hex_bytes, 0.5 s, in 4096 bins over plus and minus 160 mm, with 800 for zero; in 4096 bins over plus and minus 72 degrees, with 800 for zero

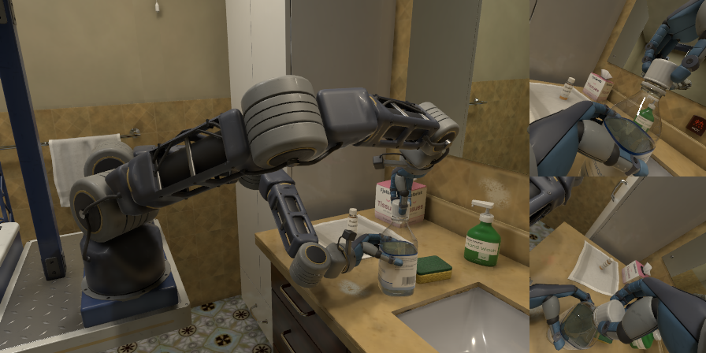R 288 308 765, 0 100 0, 10 0 99, 30, tips 12 17 105, 18 59 105, 3 60 105, -10 53 102. L 286 420 766, 97 18 -16, -17 8 -98, 66, tips 12 4 105, 17 -75 105, 4 -74 105, -10 -72 102. Camera 519, -1 29 96, 100 3 0

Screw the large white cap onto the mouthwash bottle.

7EC80B81980B800D63CF58008008008008008008008008008008008008018038008008008005DC800800800800800800800800800800800800
